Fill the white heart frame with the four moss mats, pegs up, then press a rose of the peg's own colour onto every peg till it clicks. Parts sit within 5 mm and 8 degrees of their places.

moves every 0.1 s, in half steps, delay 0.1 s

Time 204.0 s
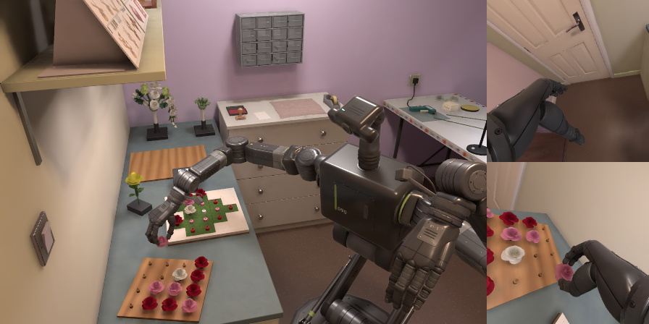C527 R422712512487599489427483434033t514522624i524568625m506574626r490543557l478541552e491668601 L574635382500600500575500567096t515512623i521394624m504394625r487393622l472396602e642646388

R534496614501486498500
R534498614501488498500
R537498613501488498500e575460556
R537498613500486500500e574470549
R535496612498486499500
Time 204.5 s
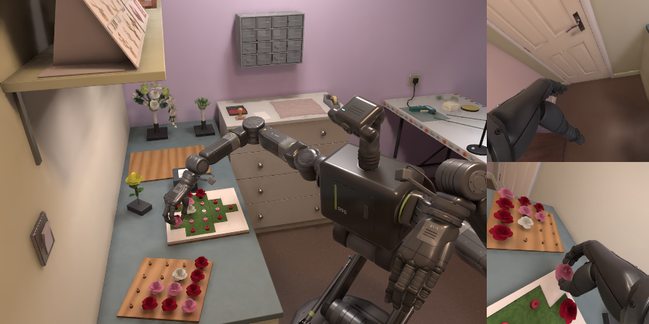C527 R432713543489599488435483426033t514522624i524568625m506574626r490543557l478541552e509655618 L574635382500600500575500567096t515512623i521394624m504394625r487393622l472396602e642646388

R534498614500486500500t502516497r499500499l500500499
R535498612500486500500
R537498613500486500500
R537498613500486500500
R535500612500486500500
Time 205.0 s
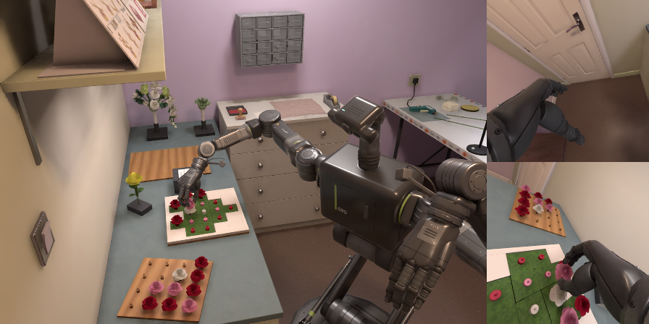C527 R441712571490598486444482419033t515522624i524568625m506573626r489543556l478541551e527653627 L574635383500600500575500567096t515512623i521394624m504394625r487393622l472396602e641646388

R532512606501486498500
R529526595501488498500
R520542560500492500500
R510548528502494501500
R503532504
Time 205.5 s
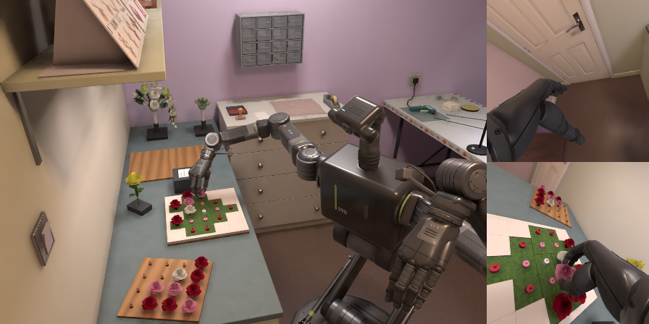C527 R449717596491598484453482414033t515522624i524568625m506573626r489543556l478541551e536658631 L575635383500600500575500567096t515512623i521394624m504394625r487393622l472396602e641646388

R498512499
hold
hold
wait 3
R500496496
hold
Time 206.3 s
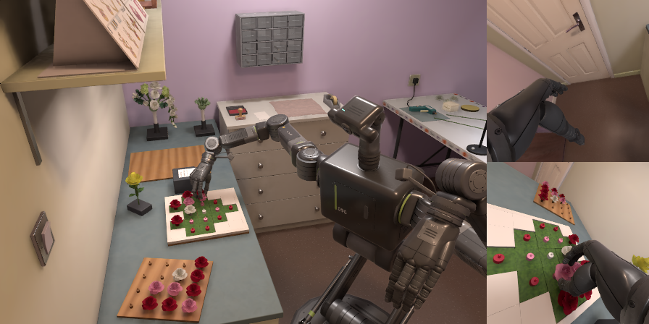C527 R449722597492598485454483413033t515522624i524568625m506573626r489543556l478541551e535659631 L574635383500600500575500567096t515512623i521394624m504394625r487393622l472396602e641646388

Rt502516496m500486494
hold
hold
R504500497
R506504497
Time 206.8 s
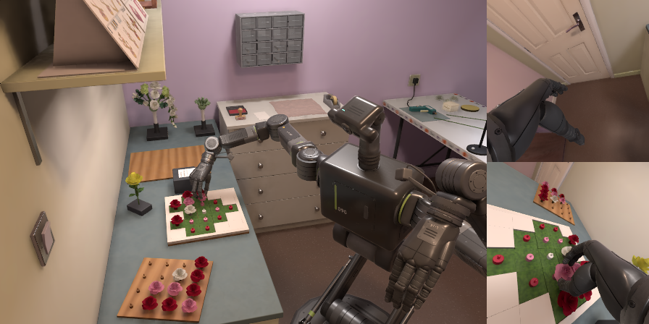C527 R449722596492598485454483413033t516522624i524568625m506573626r489543556l478541551e535659631 L574635383500600500575500567096t515512623i521394624m504394625r487393622l472396602e641646388

R506508497
R504512497
R501514498
R498514499
R498508499
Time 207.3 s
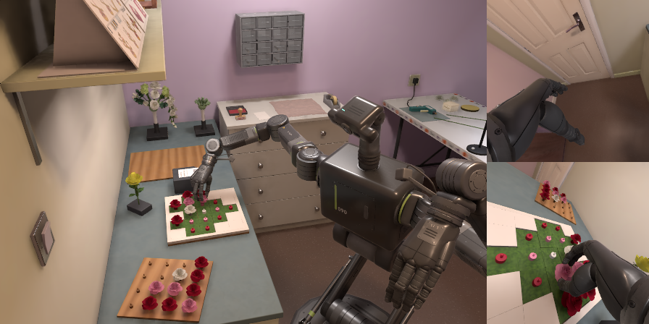C527 R450724596492598485454483413033t516522624i524568625m506573626r489543556l478541551e535660631 L575635383500600500575500567096t515512623i521394624m504394625r487393622l472396602e641646388

hold
R501502498
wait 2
R501510498t501524493i498491498m500482493l501500500
R501520498t502529491i498489498m499480492
R501528498t502530491
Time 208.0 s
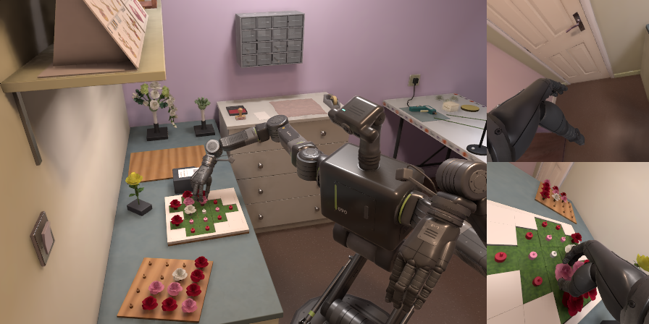C527 R449725596492598485454483413033t516522624i524568625m506573626r489543556l478541551e535660631 L575635383500600500575500567096t515512623i521394624m504394625r487393622l472396602e641646388

R500534500i498486497m500482494
R498534499t503529491i498486496
R498534499
hold
hold
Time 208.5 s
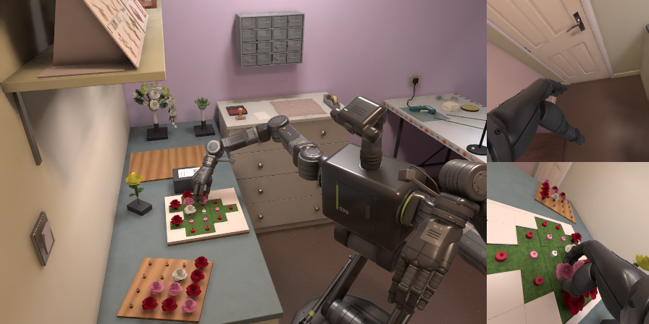C527 R450726596490598484454482413032t515524623i524569625m506575626r489543556l478542551e535661631 L576635382500600500575500567096t515512623i521394624m504394625r487393622l472396602e641646388

hold
R499522497t502524493i498487496m500483494
R499510497t502521495i498488497m500484495
R499500497t502519495i498490497m500485495
R499490497t501518496m500486496
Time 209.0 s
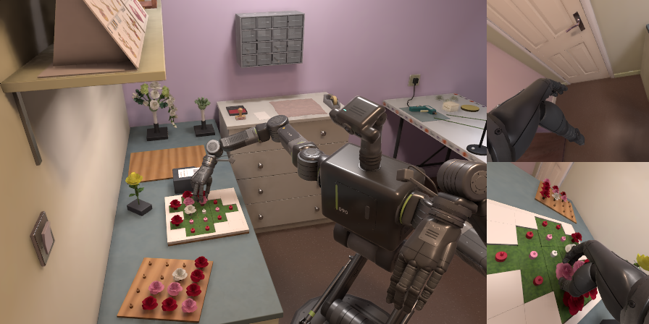C527 R450726596492599485454483413033t515524623i524569625m506575626r489543556l478542551e534661630 L575635382500600500575500567096t515512623i521394624m504394625r487393622l472396602e641647388

R499490497t501517496i498491498
R501492498i499493498m500487495
Rt501517496m500488496
Ri499494499
hold
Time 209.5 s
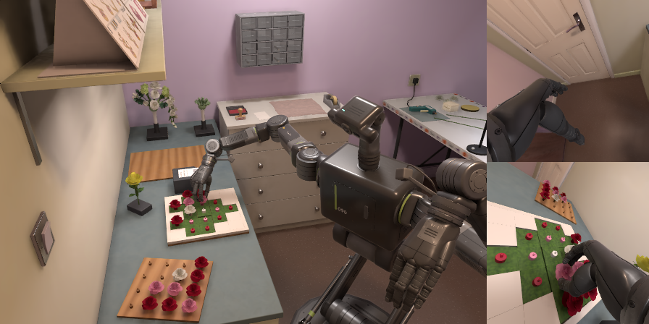C527 R449724596492599485454483413033t515523624i524568625m506574627r489543556l478542551e535660631 L575635383500600500575500567096t515512623i521394624m504394625r487393622l472396602e641646388

Rm500489496
R501502498
R500508500t501512498i499496499m500491497
Rt500504499i500498499m500497499
R500500500t500499500i500500499m501500500
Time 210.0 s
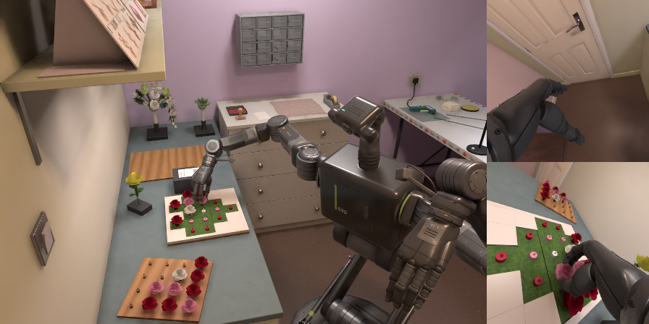C527 R449725596492598485454483413033t515524624i524569625m506575627r489543556l478542551e535660631 L575635383500600500575500567096t515512623i521394624m504394625r487393622l472396602e641646388

R502488501t500498500i500501500m500501500
R504474502t500497500i500502500m500502500
R503462504t500497500i500504500
R503458504t500493500i500509500m500505499r500499502l501498503
R501454507504502497500t500494501m500503499r500498506l501498505
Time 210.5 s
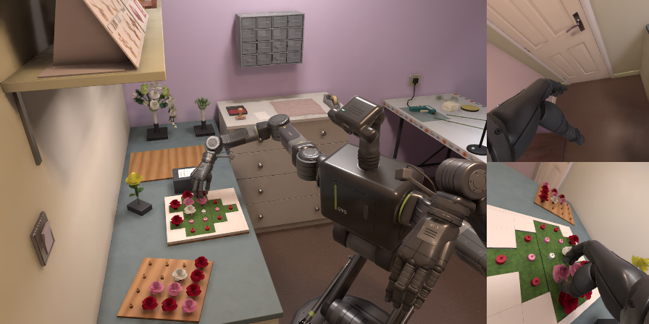C527 R450721597492598485454483413038t515521624i524571625m506577627r489543556l478542551e536659631 L574635383500600500575500567096t515512623i521394624m504394625r487393622l472396602e641646388

R496454516508506493500r500499504l501498505
R484468543515510490500r501497504l500500502
R474490565520512488500t500499500r501498504l500500502
R478514558519512490500
R486528535513508493500r500500502
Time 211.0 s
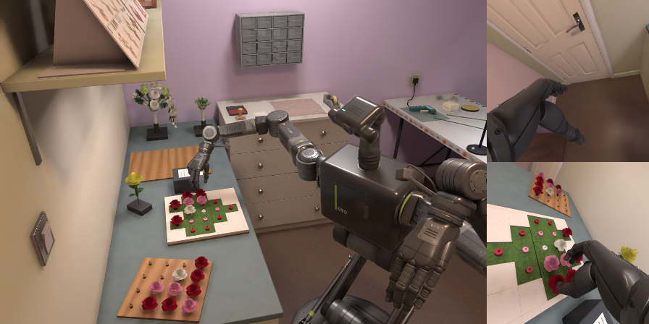C527 R447714607498600496447495415049t515515624i524579625m506580626r491539563l478539557e534654630 L575635383500600500575500567096t515512623i521394624m504394625r487393622l472396602e641646388

R495524513r500501501l500500502
Rr500501501
R503498499502500501500
Rr499500501l501500501
hold
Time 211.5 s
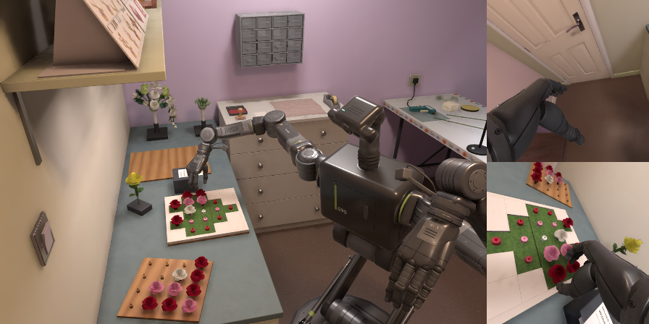C527 R446718610500600500445500416049t515515624i524579625m506580626r491540565l478539559e531654629 L574635383500600500575500567096t515512623i521394624m504394625r487393622l472396602e641646388

R499504497
R498516495
R499524493
R498526495
R499522497
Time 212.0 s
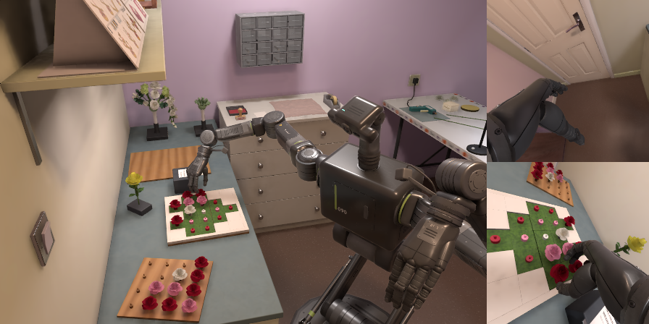C527 R445721610500600500445500416049t515514624i524579625m506580626r490540566l479539560e530655629 L574635383500600500575500567096t515512623i521394624m504394625r487393622l472396602e641646388

R499520497
R501512498
hold
hold
hold
Rt500505500i499495500m500494499
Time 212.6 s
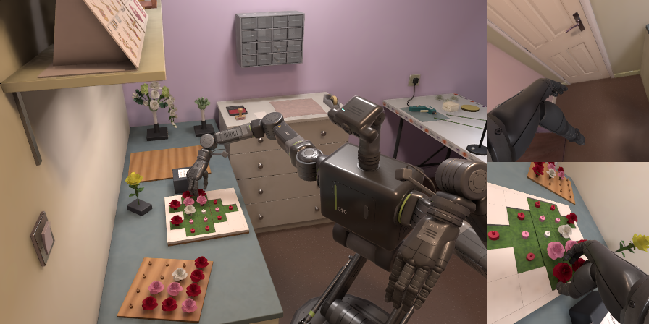C527 R445725609500600500445500416049t515514624i524579625m506580626r490540566l479539560e529656629 L574635383500600500575500567096t515512623i521394624m504394625r487393622l472396602e641646388

hold
Rt500505500i500496501m501494500
Rt500504500i500496501m501495500
Rt500504500i500496500m500495500
Rt500504500i500494500m500495500
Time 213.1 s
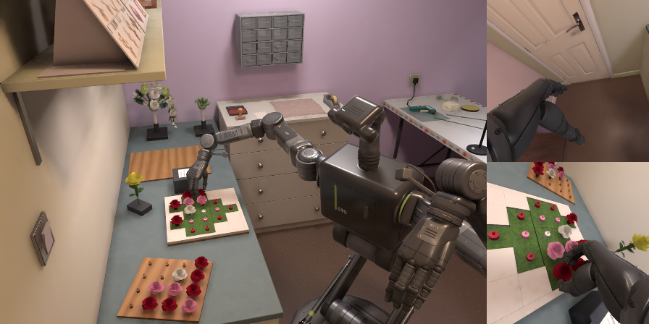C527 R445725609500600500445500416036t515521624i524572626m507572625r490540566l479539560e529656629 L574635383500600500575500567096t515512623i521394624m504394625r487393622l472396602e641646388

Rt500499500i500494500m499500500
Ri500495500
Rt500507499i500497499m500496499
Rt500510499i499497499m500495499r500501498l500500499
Rl500500498
Ri499496499m500495499r500500497l500500497
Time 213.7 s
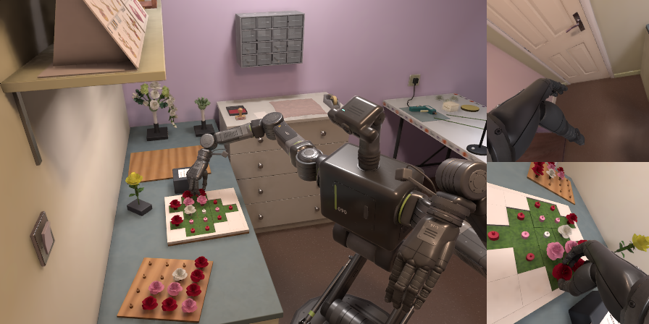C527 R445725609500600500445500416032t515522625i524568626m506570626r490540565l479539559e529656629 L574635383500600500575500567096t515512623i521394624m504394625r487393622l472396602e641646388

R501500498r500500498
Ri500496499
R501506498m500495498r500501499
R501514498
R501522498
R502530501t501508498
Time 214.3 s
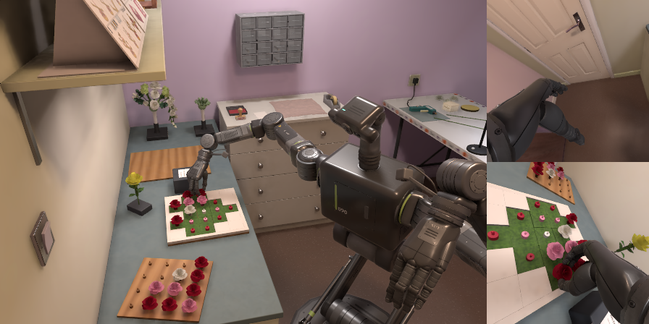C527 R445725609499600500445499417032t515521625i524567625m506570625r490541562l478539556e529656629 L575635382500600500575500567096t515512623i521394624m504394625r487393622l472396602e641646388

R502534501
hold
hold
hold
R502520501
R502508501
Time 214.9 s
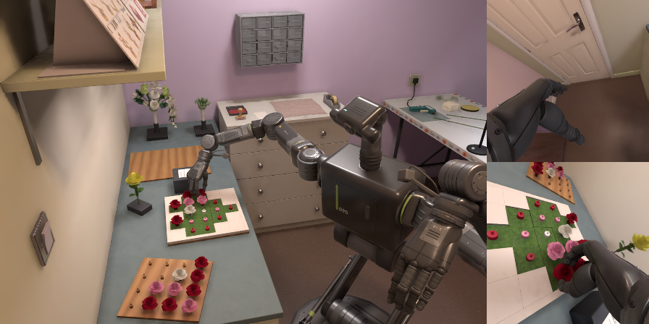C527 R445726609499600500445499417033t514520624i524567625m506571625r490541562l478539556e529657629 L575635382500600500575500567096t515512623i521394624m504394625r487393622l472396602e641646388

R502498501
R502490501
R500490500
R501492498t500508499
Rl501501499
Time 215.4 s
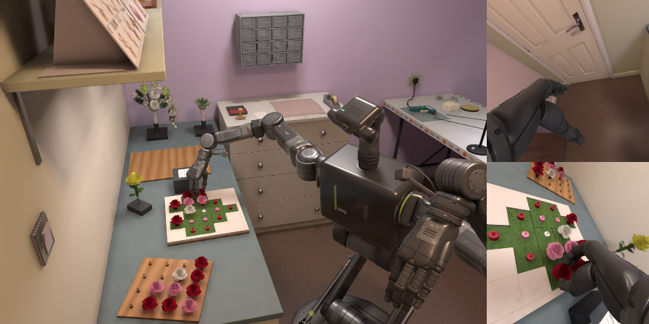C527 R445725609500600500445500416031t515522624i524568625m506570625r490541562l478539556e530656629 L574635383500600500575500567096t515512623i521394624m504394625r487393622l472396602e641646388

Rr500500499
hold
R501500498
R501506498
R501506498t500503500i500498500m500498500
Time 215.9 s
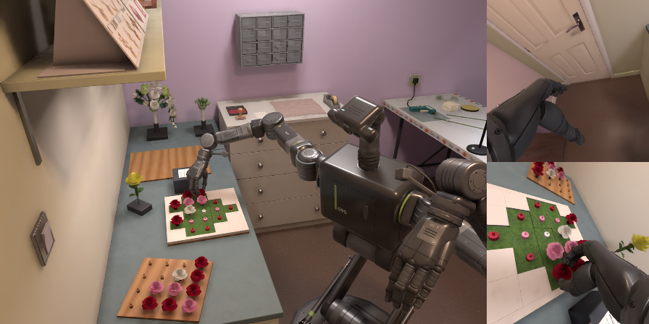C527 R445725609500600500445500416031t515522624i524567625m506570625r490541561l479540556e530656629 L574635383500600500575500567096t515512623i521394624m504394625r487393622l472396602e641646388

Rt500501500i500501500m500501500
R501494498t500499500
R501478498t500499500i500502500m500502500
R501452489t500498500i500503500m500503500
R503430474500502500500t500495500i500508500m500506500r500500501l500500501
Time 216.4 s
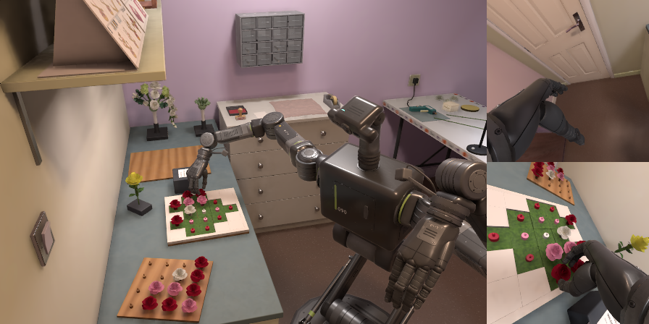C527 R445722609500600500445500416034t515521624i524569625m506571625r490541561l479540556e530656629 L574635383500600500575500567096t515512623i521394624m504394625r487393622l472396602e641646388

R505434444t500492500i500511500m500509500r500500502l500500502
R506460412500504500500r500499503
R506486392500504500500r500499503l500500502
R505498385500504500500r500500502e484476492
R506498383500504500500r500500502
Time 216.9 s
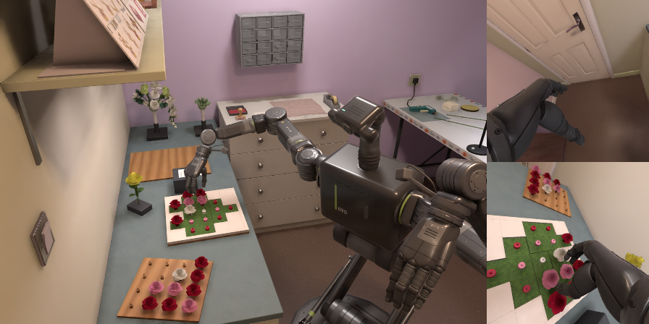C527 R446712591500600500443500418052t515513624i524580625m506581625r490540565l479540558e531651629 L575635383500600500575500567096t515512623i521394624m504394625r487393622l472396602e641646388

R508498384500504500500l500499501
R508498384500504500500
R508498384498504499500
R507498386498506499500
R507498386
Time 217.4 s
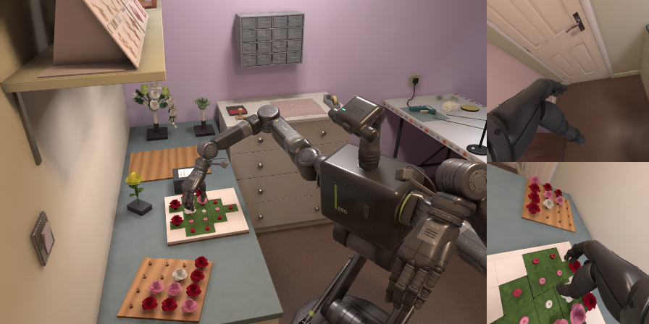C527 R447712562501600500440501420053t515513624i524580625m506581625r490540566l478539559e523646625 L574635382500600500575500567096t515512623i521394624m504394625r487393622l472396602e642646388

R508498384499504502500
R508498384499504502500
R508498384500506500500
R508498384500506500500
R507498386
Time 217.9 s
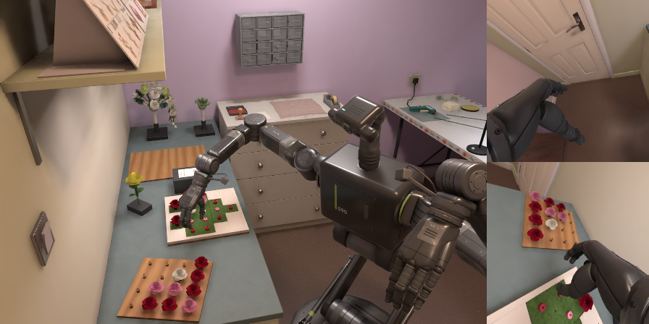C527 R448712536500600500438501422053t515513624i524580625m506581625r490540566l478539559e508652617 L574635382500600500575500567096t515512623i521394624m504394625r487393622l472396602e642646388

R508498387499504502500
R507498386499504502500
R508498387500506500500
R508498384
R508498387500504500500e446550397
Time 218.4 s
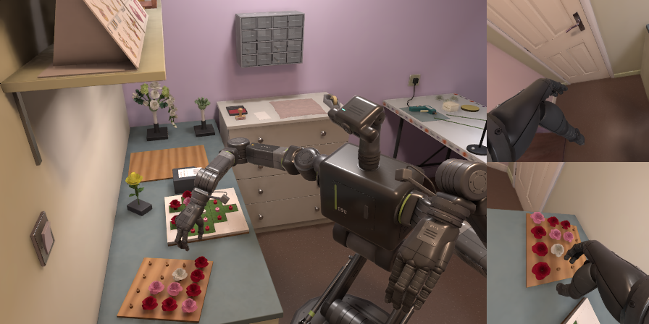C527 R450712504500600501434501425053t515513624i524580625m506581625r490540566l478539559e491671600 L574635382500600500575500567096t515512623i521394624m504394625r487393622l472396602e642646388

R508498387499504502500
R508498387499504502500
R508498387499504502500
R508498387500504500500
R508502388500504500500
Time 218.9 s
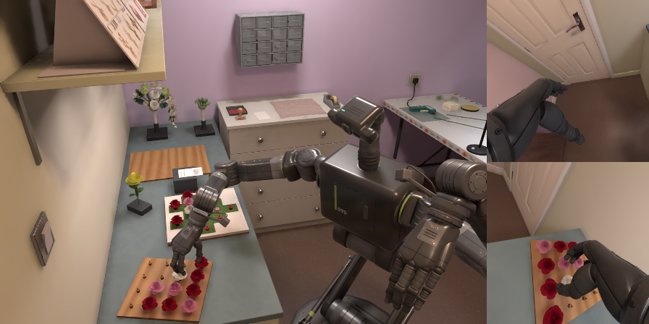C527 R451712476500600500431500427053t515513624i524580625m506581625r490540566l478539559e479681573 L574635382500600500575500567096t515512623i521394624m504394625r487393622l472396602e641646388

R507510393499504502500
R507526415499504502500
R505538448
R502536483
R501520498e502504501
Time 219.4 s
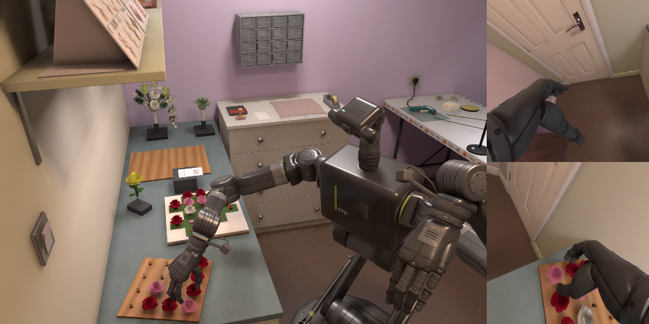C527 R452718455500600501429501429053t515513624i524580625m506581625r490540566l478539559e478686549 L575635382500600500575500567096t515512623i521394624m504394625r487393622l472396602e642646388

R501504503
hold
hold
hold
hold
R500496504
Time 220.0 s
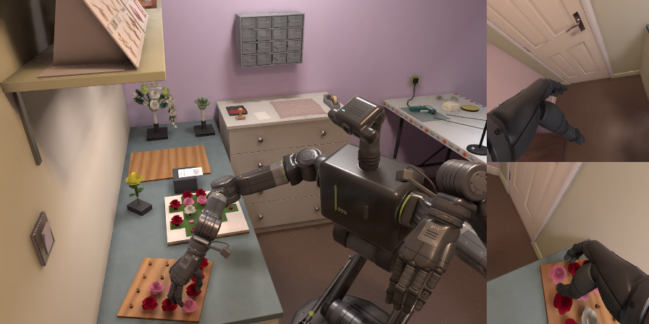C527 R452720454500600500429500429053t515513624i524580625m506581625r490540566l478539559e478687549 L575635382500600500575500567096t515512623i521394624m504394625r487393622l472396602e642646388

hold
R500498504
hold
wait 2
R517496502
R538496502
